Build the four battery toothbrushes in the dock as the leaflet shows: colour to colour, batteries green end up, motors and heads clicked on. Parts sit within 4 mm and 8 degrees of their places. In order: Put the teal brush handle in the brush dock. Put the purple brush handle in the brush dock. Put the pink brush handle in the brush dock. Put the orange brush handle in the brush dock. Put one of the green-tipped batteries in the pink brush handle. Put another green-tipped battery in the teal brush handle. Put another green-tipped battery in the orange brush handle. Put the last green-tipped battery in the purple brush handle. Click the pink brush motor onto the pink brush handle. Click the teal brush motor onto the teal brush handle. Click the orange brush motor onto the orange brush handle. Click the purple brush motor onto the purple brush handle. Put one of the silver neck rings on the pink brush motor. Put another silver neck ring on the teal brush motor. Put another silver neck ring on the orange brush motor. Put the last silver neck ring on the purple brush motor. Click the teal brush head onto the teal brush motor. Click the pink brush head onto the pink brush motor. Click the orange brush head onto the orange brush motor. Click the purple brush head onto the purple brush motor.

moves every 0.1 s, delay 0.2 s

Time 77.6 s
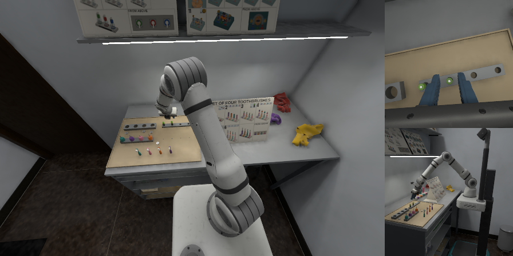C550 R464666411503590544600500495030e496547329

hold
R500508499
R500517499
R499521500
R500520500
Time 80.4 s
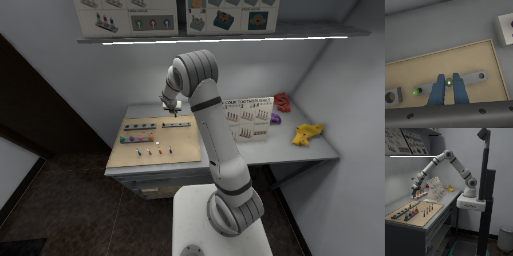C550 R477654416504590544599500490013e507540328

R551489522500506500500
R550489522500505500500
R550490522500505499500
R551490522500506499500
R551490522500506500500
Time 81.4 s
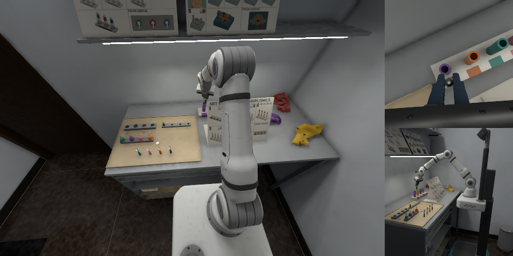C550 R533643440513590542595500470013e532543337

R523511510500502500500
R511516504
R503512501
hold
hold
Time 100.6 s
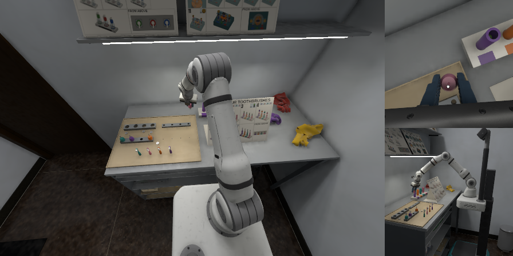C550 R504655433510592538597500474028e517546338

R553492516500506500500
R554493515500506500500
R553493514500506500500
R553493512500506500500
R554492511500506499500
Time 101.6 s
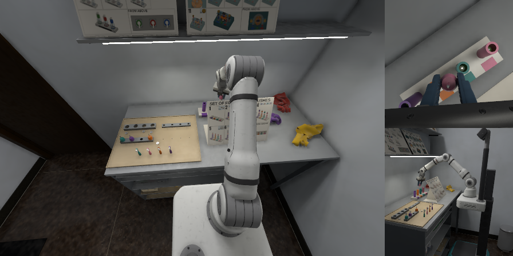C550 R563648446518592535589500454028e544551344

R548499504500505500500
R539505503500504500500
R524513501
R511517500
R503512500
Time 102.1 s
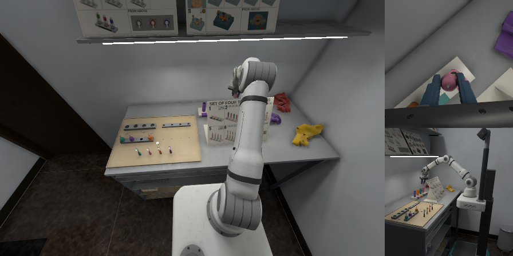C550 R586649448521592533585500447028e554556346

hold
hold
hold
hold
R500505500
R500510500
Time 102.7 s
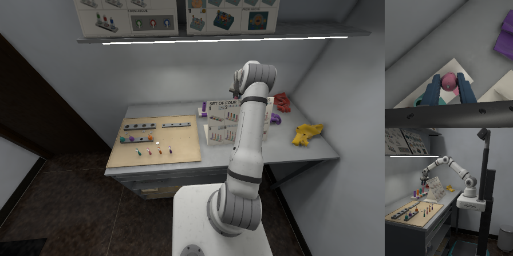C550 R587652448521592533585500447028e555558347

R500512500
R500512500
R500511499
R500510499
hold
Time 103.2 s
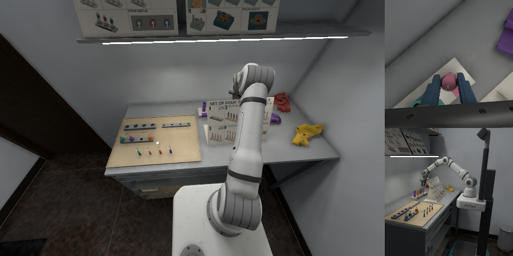C550 R587658448521592533585500447028e555561349

hold
R500502500
hold
R500503500
R500506500
R500509500
R500512499
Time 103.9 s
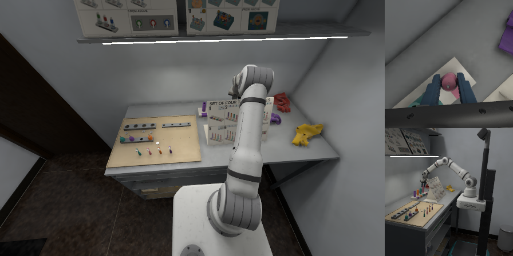C550 R587659448521592534585500447028e555561350

R500514499
R500514500
hold
R500509500
R500504500
R500500500
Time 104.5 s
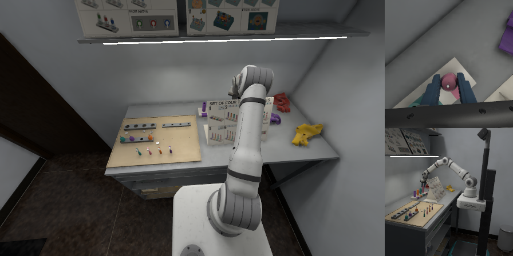C550 R587660449522591534585500447028e555561350

R500496499
R500495499
hold
R500502500
R500505500
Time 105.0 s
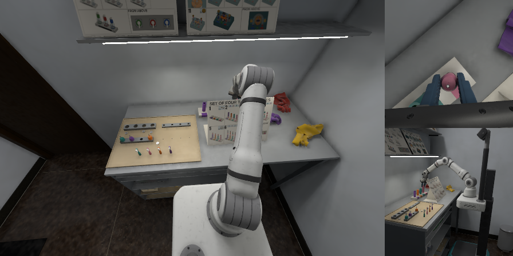C550 R587659448521592533585500447028e555561349

R500504500
hold
hold
R500502500500500500518
hold
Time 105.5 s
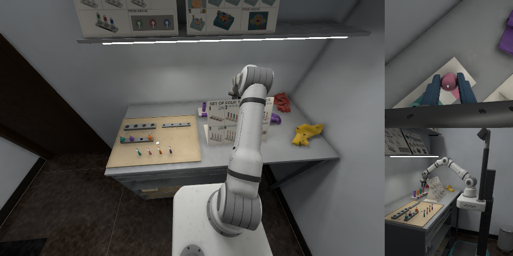C550 R587660448521592534585500447028e555561350

hold
hold
hold
R500499499
hold
hold
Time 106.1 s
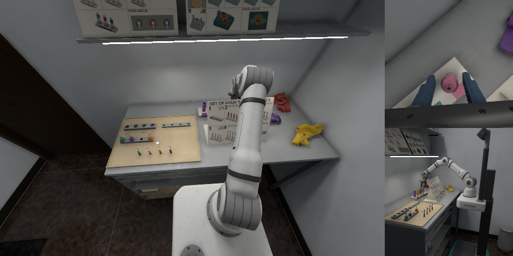C550 R587660448521592534585500447046e555561350

R500488500
R499474500
R496460499
R490453497500499500500
R478456495500497500500
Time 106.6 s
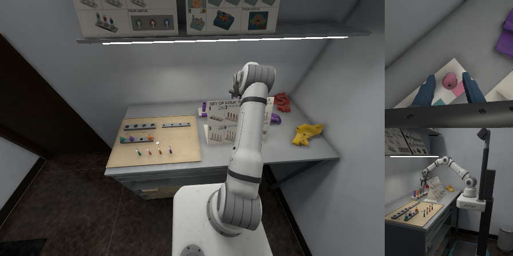C550 R587650448521592534585500447046e554557347

R466465493500495500500
R456482491500494500500
R449496489499492500500
R447505488499492500500
R447507488500492500500
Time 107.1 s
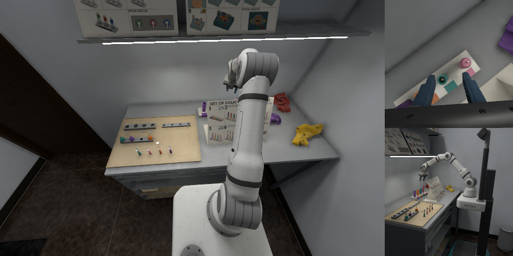C550 R567636444518592535590499456046e545545339

R447508487500491501500
R447508486500491501500
R447509486500491500500
R447508486500491500500
R448508485500491501500
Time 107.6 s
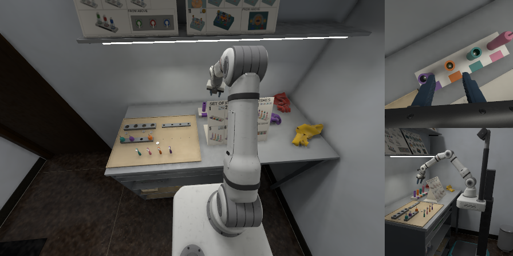C550 R538640437512592538596499471046e533540334

R448508485500491501500
R448508484500491500500
R448508483499491500500
R448508483499490500500
R449509483500490501500
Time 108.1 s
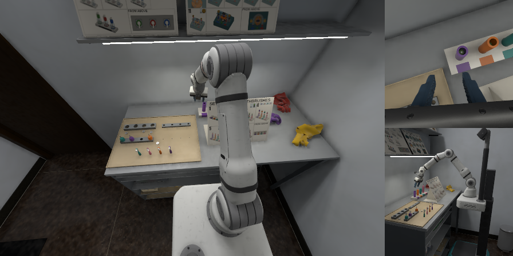C550 R509645429506592539599499487046e522539331

R449509482500490501500
R448508481500490500500
R448508481500491500500
R449508481500491501500
R450508481500490501500
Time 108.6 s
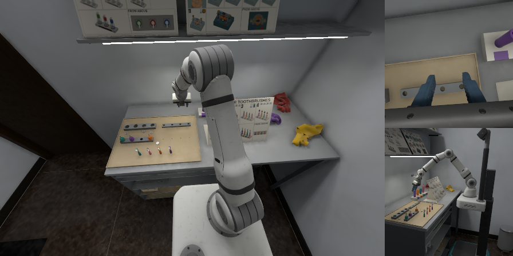C550 R481649419498592540600499506046e510539328

R450508480500490500500
R449508479500490500500
R449508479500490500500
R450509478500491501500
R451509477499491501500
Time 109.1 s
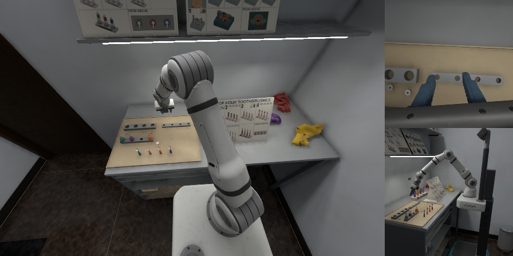C550 R453654409491592539597499524046e497542325

R451508477500491500500
R451508477500491500500
R450508477500491501500
R451508476500491501500
R451508476500491500500
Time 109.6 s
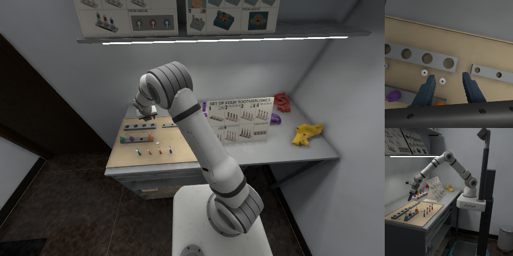C550 R423659395484592536591500542046e484548321

R451508475500491500500
R452508475500491501500
R452508475500492501500
R453508475500492500500
R456508476500493500500
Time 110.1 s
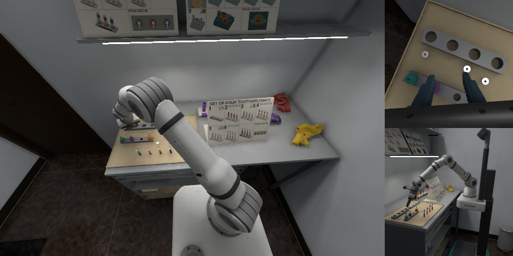C550 R398663383479592534584500554046e471557316

R466506481500494501500
R477503487500496501500
R488501494
hold
hold
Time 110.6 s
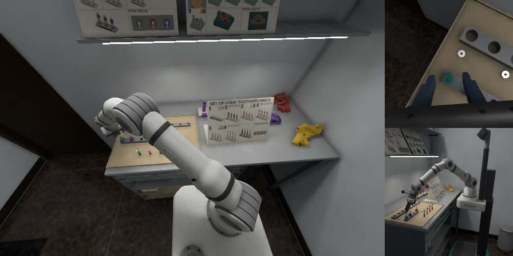C550 R382666375476592532579500562046e463564313

hold
hold
R500511500
R500522500
R500529500
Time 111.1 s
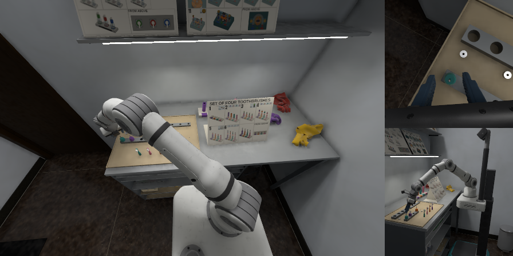C550 R382668375475592532579500562046e462565313

R500529500
R501523499
R500515500
R500507500
hold
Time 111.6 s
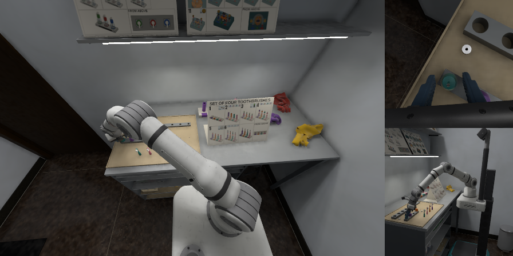C550 R382681375475592531579500562046e459572315

hold
R500500500500500500460
R500500500500500500460
R500500500500500500460
hold
R500499500500500500464
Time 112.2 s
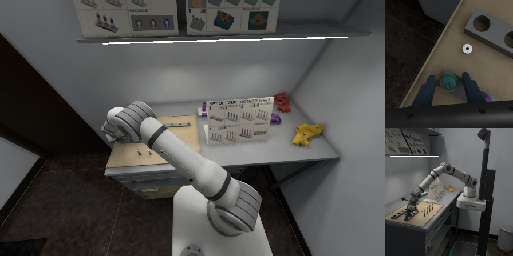C550 R382682375475592531579500562036e459573315

hold
hold
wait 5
R501491499
R501482500
R503474501
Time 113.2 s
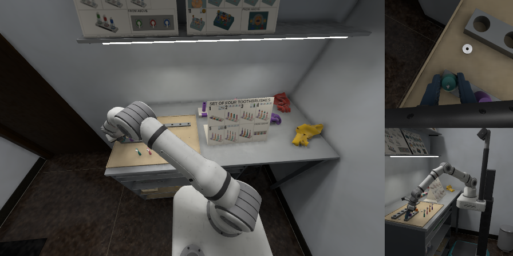C550 R382681375475592531579500562028e459572315

R507471504499501499500
R519476512499503499500
R531484519500505500500
R541490524500507500500
R545492526500508500500
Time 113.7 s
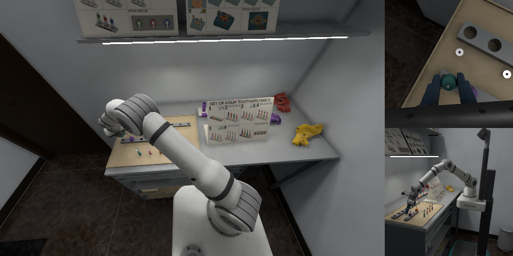C550 R388669378477592532580500559028e466562316

R547494527500508500500
R547495526500508500500
R547495525500508499500
R547494525501509499500
R548494525500509500500
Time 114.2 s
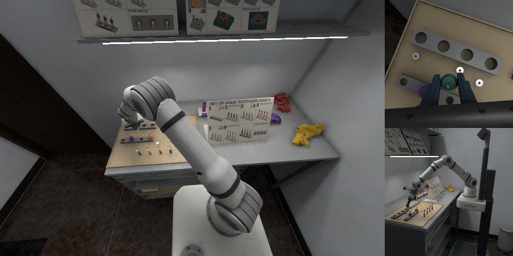C550 R413665392481592535588500547028e478553321

R548494524500509500500
R548495523500509500500
R548495523500509500500
R549494523500509499500
R550494522500509499500
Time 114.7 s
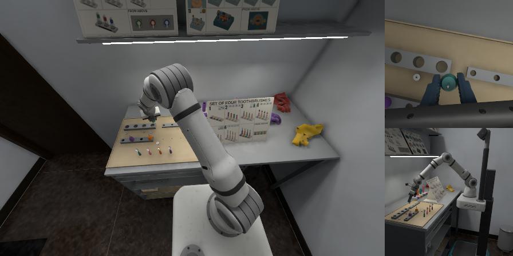C550 R439662405487592537595501532028e491548327

R549494521501509500500
R549495521500510500500
R550494521500510499500
R550494521500509499500
R550494519500509500500
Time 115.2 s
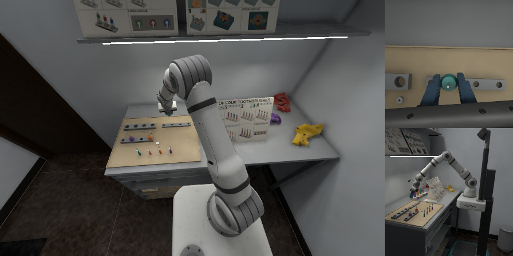C550 R467659417494592539599500514028e503545331

R550494519500510500500
R550495518501510499500
R551495518501509499500
R551494518500509500500
R551494517500509500500
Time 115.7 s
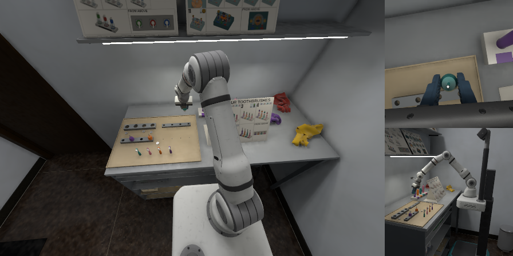C550 R494656427502592540600500497028e516544335

R551495516500509500500
R551494516500509499500
R552494516500509499500
R551495515500509500500
R551494514501509500500
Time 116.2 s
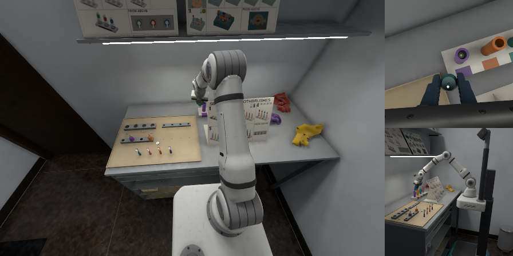C550 R523653436508592538598500480028e528545339

R552494514501509499500
R552494514500509499500
R551495513500508500500
R547495511500507500500
R541497509500506500500
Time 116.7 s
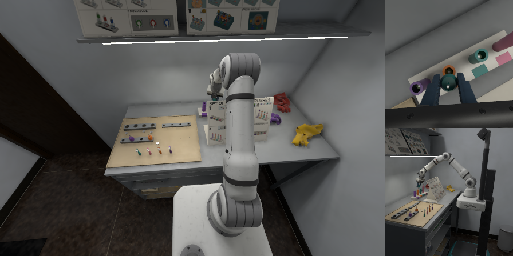C551 R551650443515592537593500464028e540549343

R527503506501504499500
R514510503500503499500
R505508501
R502503500500500500500
hold
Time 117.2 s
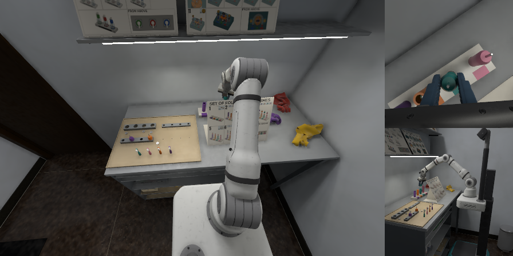C550 R567652447518592535590499456028e546554346

hold
R499504500
R499509500
R499512500
R500512500
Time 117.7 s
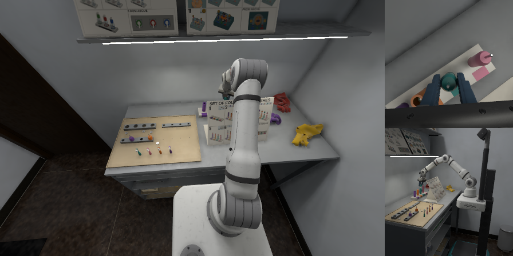C550 R567654447518592535590499456028e546554346

R500511500
R500509499
R500506499
hold
hold
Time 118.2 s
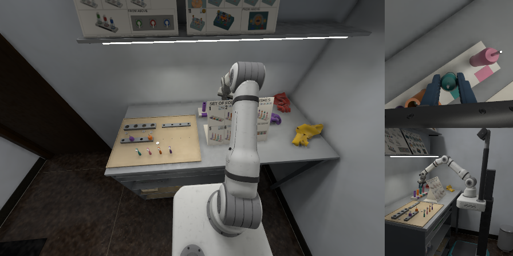C550 R567660447518592536590499456028e546557348

hold
R500505500500500500500
R500508500
R500511500
R500514500
hold
